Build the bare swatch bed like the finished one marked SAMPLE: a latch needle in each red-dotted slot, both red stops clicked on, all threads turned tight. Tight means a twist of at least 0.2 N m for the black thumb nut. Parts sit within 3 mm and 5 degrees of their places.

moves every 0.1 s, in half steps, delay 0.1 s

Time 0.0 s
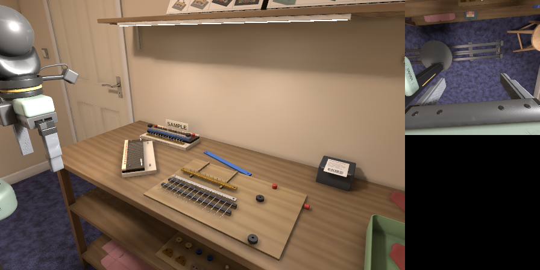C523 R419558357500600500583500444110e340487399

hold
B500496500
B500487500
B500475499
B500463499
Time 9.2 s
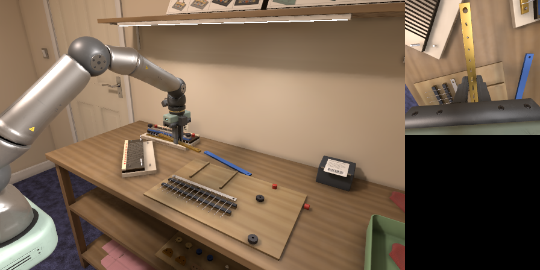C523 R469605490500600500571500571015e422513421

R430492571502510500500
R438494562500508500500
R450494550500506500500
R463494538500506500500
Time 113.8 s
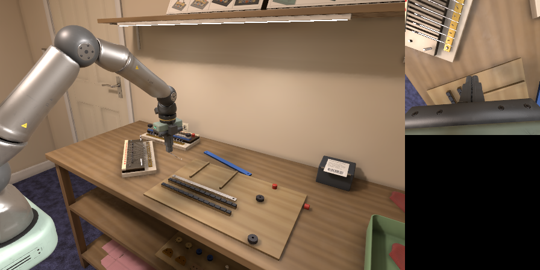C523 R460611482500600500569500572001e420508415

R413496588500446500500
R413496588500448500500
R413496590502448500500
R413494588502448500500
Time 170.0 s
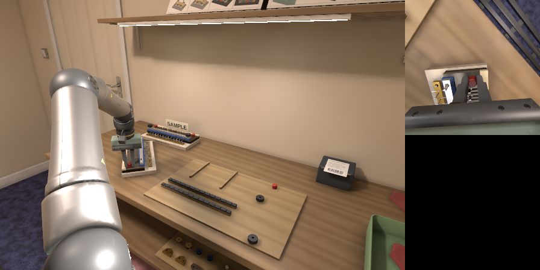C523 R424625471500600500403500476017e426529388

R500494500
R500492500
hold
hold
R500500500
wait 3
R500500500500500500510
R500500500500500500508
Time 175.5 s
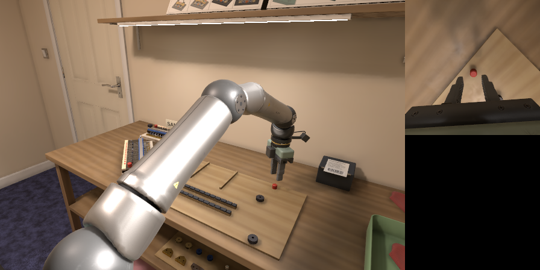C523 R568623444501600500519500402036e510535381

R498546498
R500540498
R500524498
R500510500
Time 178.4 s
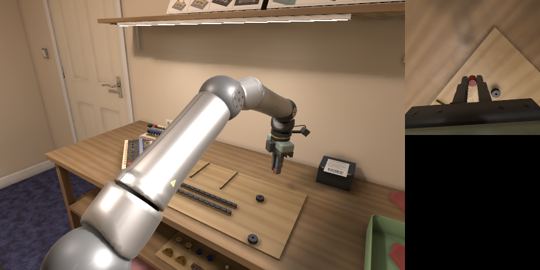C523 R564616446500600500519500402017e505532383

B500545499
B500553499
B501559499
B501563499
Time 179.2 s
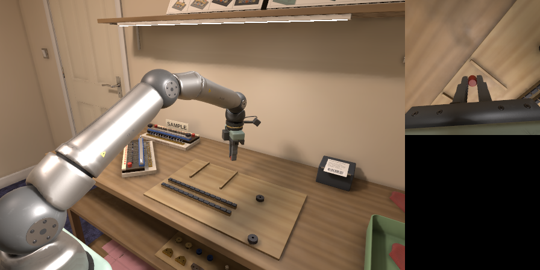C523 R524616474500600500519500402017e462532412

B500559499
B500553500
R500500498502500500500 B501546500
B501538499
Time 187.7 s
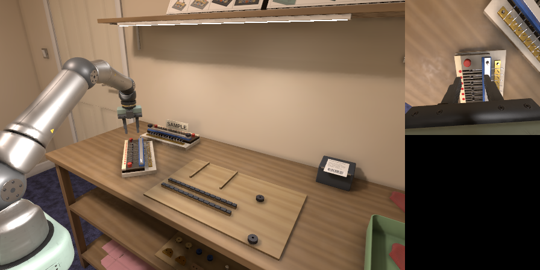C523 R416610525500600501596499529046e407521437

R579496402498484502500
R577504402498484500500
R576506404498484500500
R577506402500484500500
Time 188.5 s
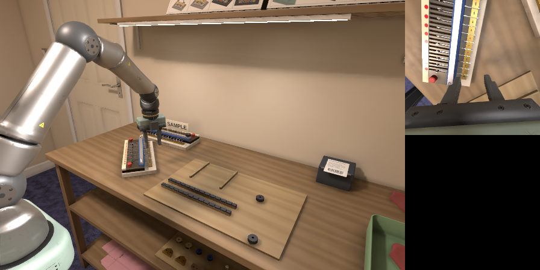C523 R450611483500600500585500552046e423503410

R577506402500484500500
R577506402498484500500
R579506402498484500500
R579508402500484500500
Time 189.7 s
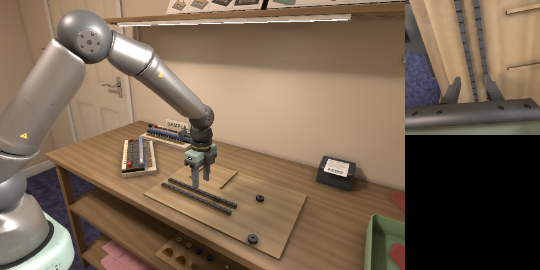C523 R502616419499600500560500580046e444503377

R579508402500484500500
R578508404500484500500
R576508404500486498500
R569508413500486498500
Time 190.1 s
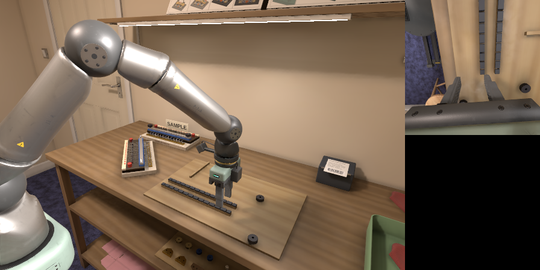C523 R519617397499600500550500587046e452509366

R561508422500488500500
R550510436500490500500
R539512452498492498500
R523514472498494498500
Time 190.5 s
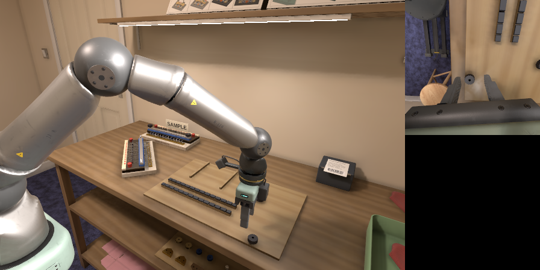C523 R532619381499600500542500591046e458515359

R510518488
hold
R500504500500500500500
hold
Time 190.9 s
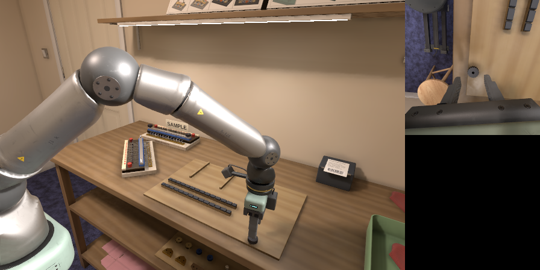C523 R534622379500600500540500591046e459517358

hold
R497514504
R497528504
R497542504
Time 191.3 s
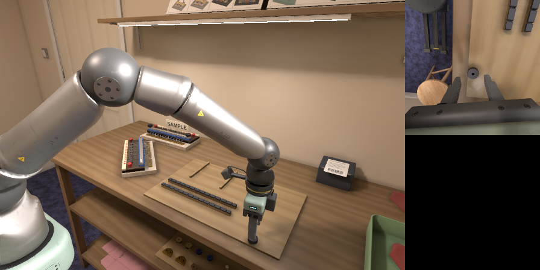C523 R534625379500600500541500591046e460518359

R500546502
R500538500
R500522498
R500510500
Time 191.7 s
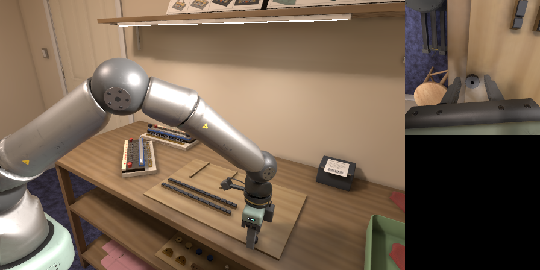C523 R534633379500600500540500591046e463522359

hold
hold
hold
R500498500500500500460
R500500500500500500460
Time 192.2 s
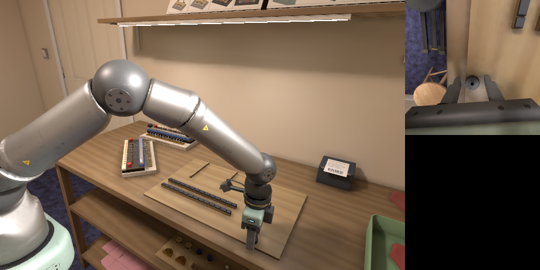C523 R534633379500600500540500591041e463522359

R500500500500500500460
hold
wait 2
R500486500
R498470502
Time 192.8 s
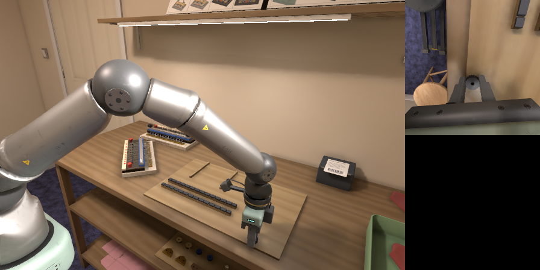C523 R534633379500600500540500591026e463521359

R490448508500496500500
R478434520500490500500
R453434544500482500500
R431446567500476502500
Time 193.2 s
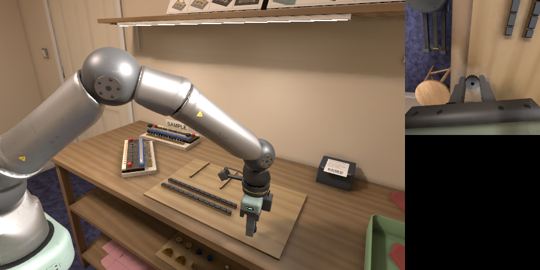C523 R530621383501600500536500593026e455512360

R419466579500474502500
R416482582500476500500
R414488584500476500500
R413490586500474502500
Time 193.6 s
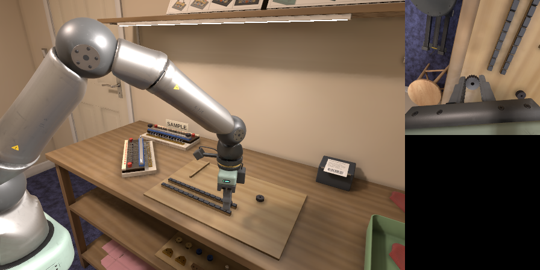C523 R512614400501600500517500598026e445503366

R413494586502474502500
R414494584502476502500
R414492584500476500500
R414492584500474500500
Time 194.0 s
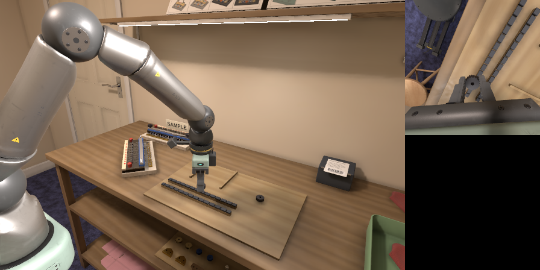C523 R493612418500600500498500600026e438498373

R414494584500474500500
R414492584500476500500
R413494586500476502500
R413494586500476502500
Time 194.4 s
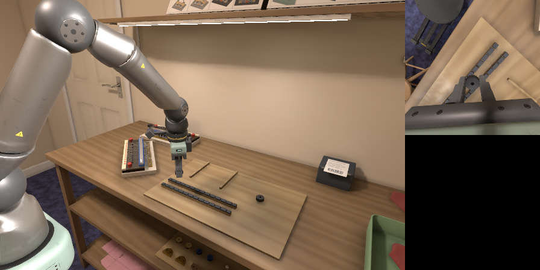C523 R474611437500600500479501598026e432496381

R414492584502474500500
R414492584502474500500
R416494584500476500500
R418498583500476500500
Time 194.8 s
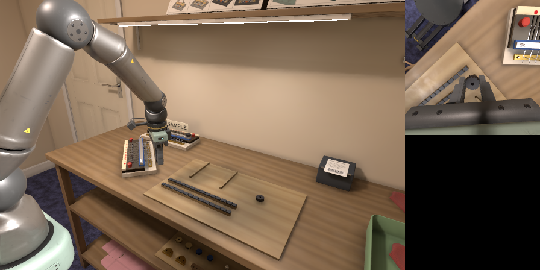C523 R454609455500600500460500592026e429496390

R423504576500478500500
R434510563500482500500
R451522548502486502500
R466528532502490500500
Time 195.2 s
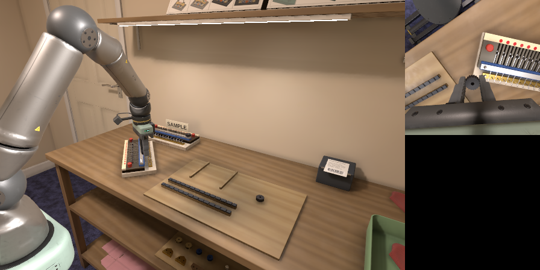C523 R438611471500600499447501585026e428500399

R483528517
R495522505
R500514498
hold
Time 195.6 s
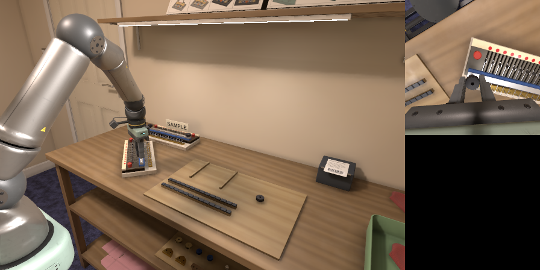C523 R435616474500600500444500583026e429502403

hold
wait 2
R502500500
R502502500
R502506500
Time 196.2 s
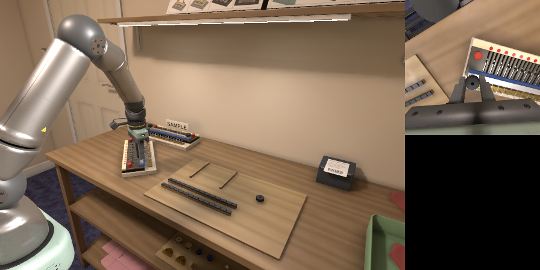C523 R435617474500600500444500583026e429502403

R502508500
R500510500
R500510500
R500512500
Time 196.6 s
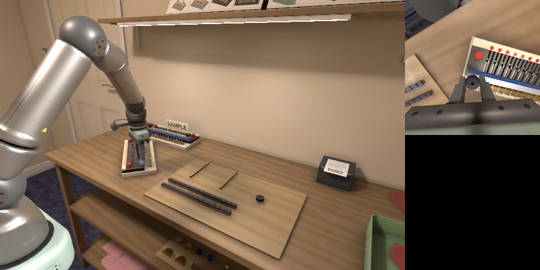C523 R436618474500600500444500583026e430503404

R500510500
R500508500
hold
hold
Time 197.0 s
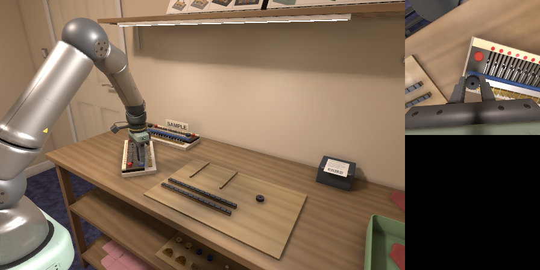C523 R435620474500600500444500583026e430503404

R500502500500548500500
R500502500500596500500
R500502500500614500500
R502502500500616500500
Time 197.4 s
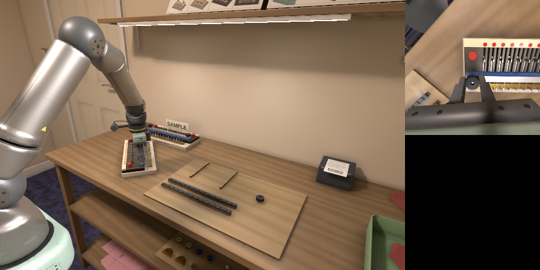C523 R435620474500600500487500599026e425502407

R502502500500616500500
R502502500500614500500
R502500500500614500500
R502500500500614500500
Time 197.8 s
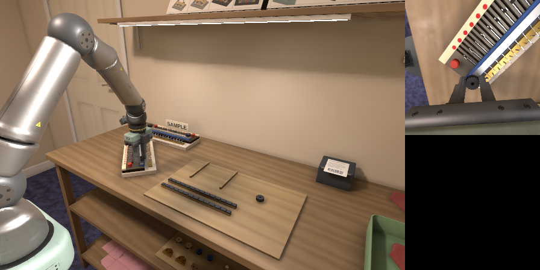C523 R435620474500600500568500573026e417500410

R502500500500614500500
R502500500500616500500
R502500500500614500500
R502500500500614500500
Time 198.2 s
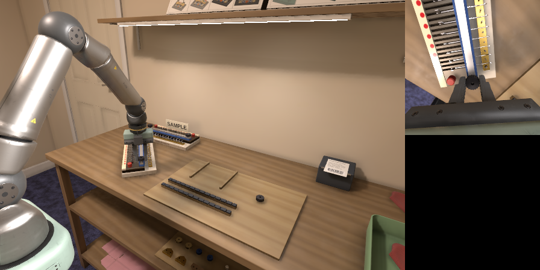C523 R436620474500600500600500495026e410500413

R502500500500614500500
R502500498500614500500
R502500498500614500500
R502500498500614500500
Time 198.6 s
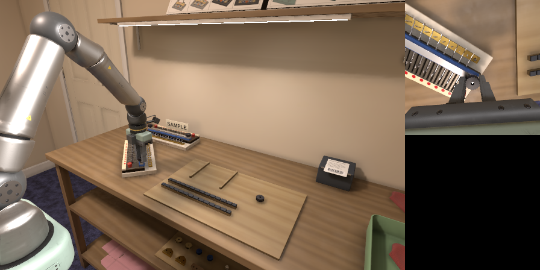C523 R436620474500600500561500421026e404500416

R502500498500614500500
R502500498500614500500
R502500498500614500500
R502500498498616500500
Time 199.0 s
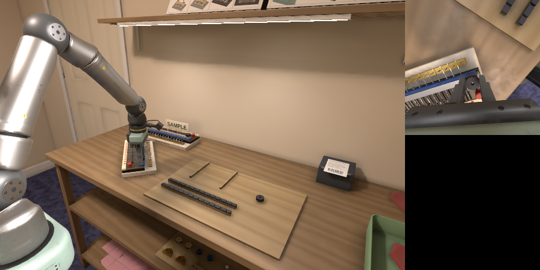C523 R436620474500600500478500402026e397501419

R502500498498614500500
R500500498500614500500
R500500498498614500500
R500500498498614500500
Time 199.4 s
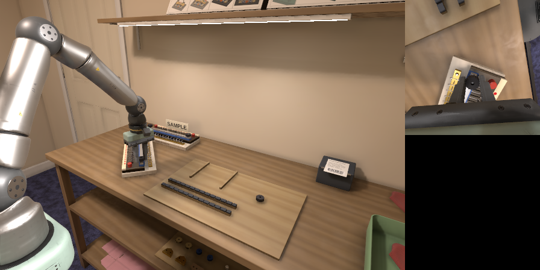C523 R436620474500600500411500454026e389503423

R500500500500614500500
R500500500498608500500
R502500500498566500500
R502500500500522500500
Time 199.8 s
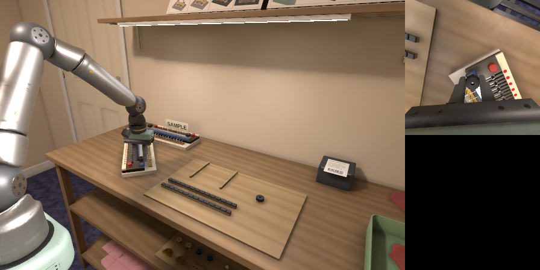C523 R436620474499600500405500532026e383506427

hold
hold
R502500500500498498510
R502500500500498498509
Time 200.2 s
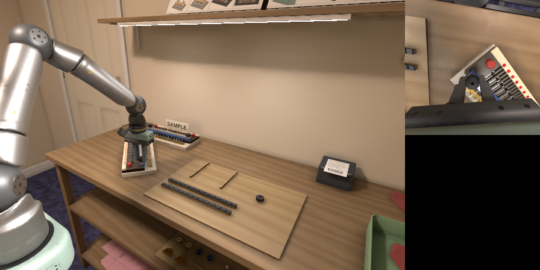C523 R436620474499600500407500536026e383506427

hold
hold
R498500500500492500500
R500500500500478500500
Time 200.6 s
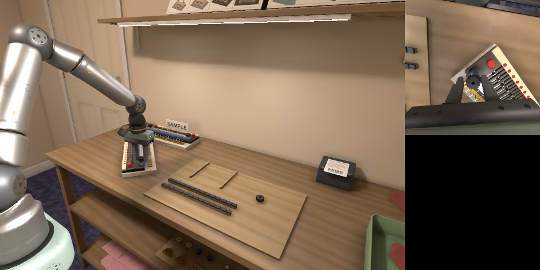C523 R436620474500600500406500535035e383505426

R502502500500450500500
R500502500500416500500
R500500500500398500500
R500498500500392500500
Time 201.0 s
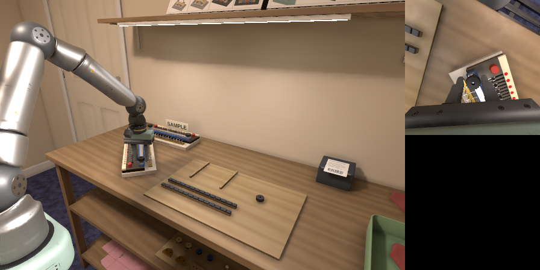C523 R436621474500600500401500488035e388503424

R500500500500392500500
R500500500500392500500
R500500500500390500500
R500500500500390500500
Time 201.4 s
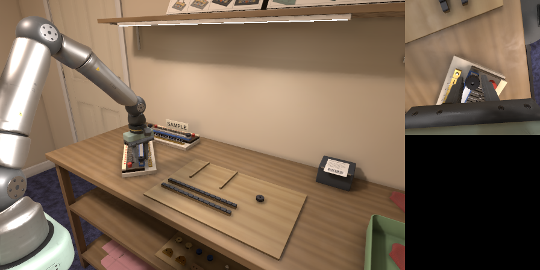C523 R436621474501600500442500419035e395501420

R500500500500392500500
R500500500498392500500
R500500500498392500500
R500500500500392502500
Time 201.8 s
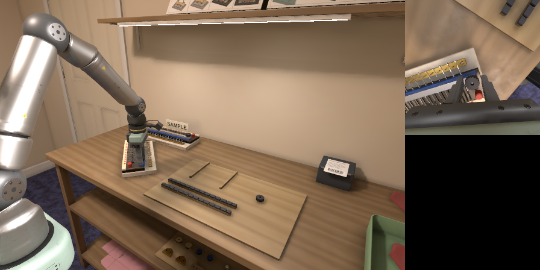C523 R436621474501600500521500402035e402500417

R500500500500392502500
R500500500500390500500
R500500500500390500500
R500500500500392500500
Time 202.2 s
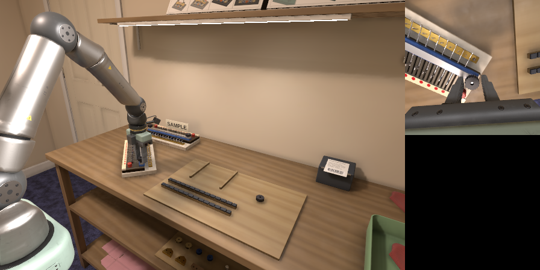C523 R436621474500600500587500450035e409499414

R500500502500392500500
R500500500500392500500
R500500500500392500500
R500500500500392500500
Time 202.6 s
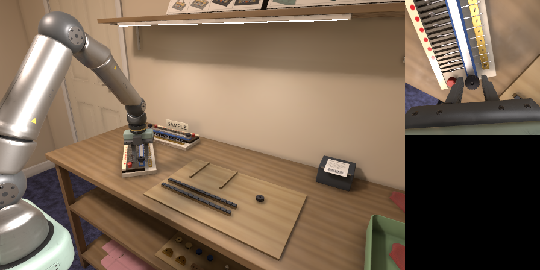C523 R436621474500600500596500530035e416500411

R500500500500390500500
R500500500500390502500
R500500500500392502500
R500500500500392500500
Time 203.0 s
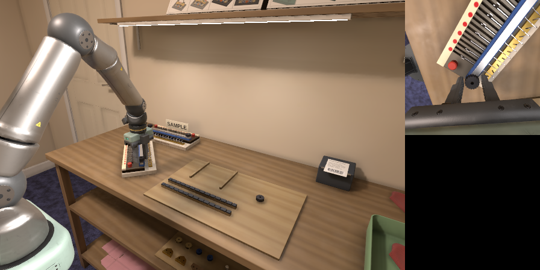C523 R436621474499600500542500591035e423501408

R500500498500392500500
R500502498500392500500e526508489
R500500500502416500465
R498500502500460500500
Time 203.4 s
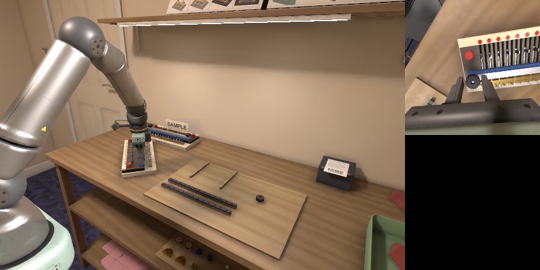C523 R436621474500600500464500593035e429503405

R500500500
R500500500500500500500
R500500500500526500500
R500500500500572500500
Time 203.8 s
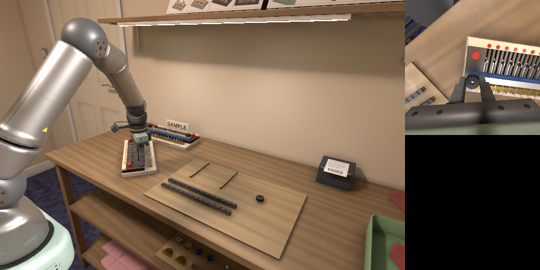C523 R436620474500600500457500590025e428503405

R500500500500602500500
R500500500500610500500
R500500500500612500500
R500500500500612500500
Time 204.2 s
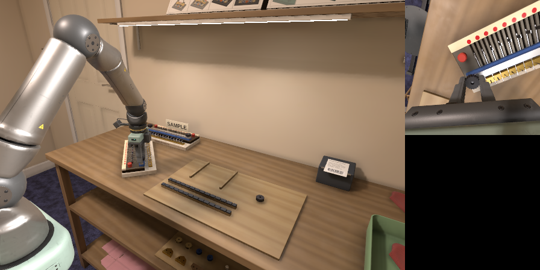C523 R436621474500600500531500595025e421501408

R500500500500612500500
R500500500500612500500
R502500500500612500500
R502500500500612500500
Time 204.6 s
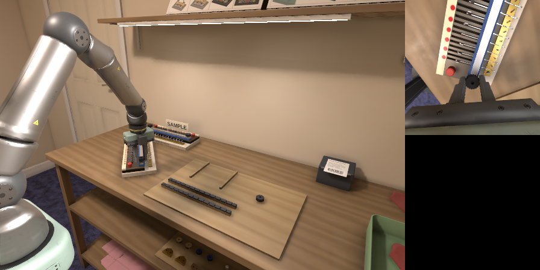C523 R436621474500600500592500539025e414500411

R502500500500612500500
R502500500498612500500
R502500500498610500500
R502500500500612500500
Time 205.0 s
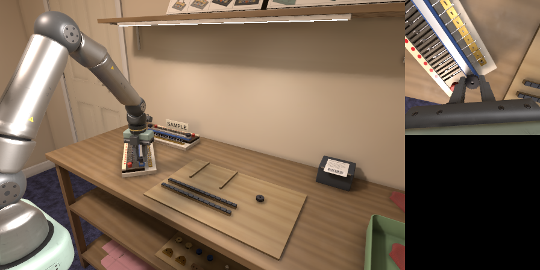C523 R436621474500600500590500457025e407500415

R502500500500612498500
R502500500500612498500
R502500500500612500500
R502500500500610500500
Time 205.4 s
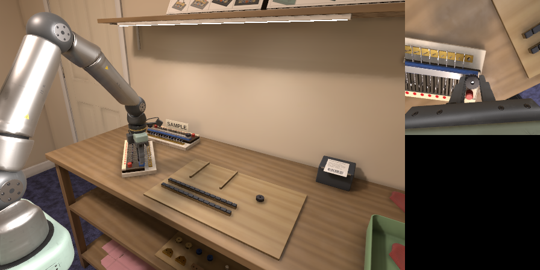C523 R436621474500600500527500404025e401500418

R502500500500612498500
R502500500500612498500
R502500498500612500500
R502500498500612500500
